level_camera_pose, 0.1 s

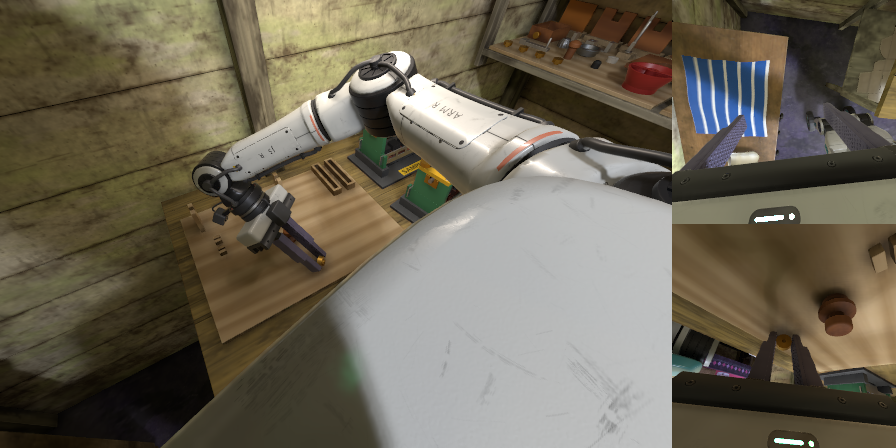R -42 504 322, 62 76 -17, 27 0 96, 25. L -561 236 -88, 0 100 0, 69 0 72, 128. Base. Head -46 50. Camera 531, 0 77 64, 100 0 0
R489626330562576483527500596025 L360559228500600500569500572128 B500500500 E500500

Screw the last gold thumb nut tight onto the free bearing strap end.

R490623331561577483527500596014
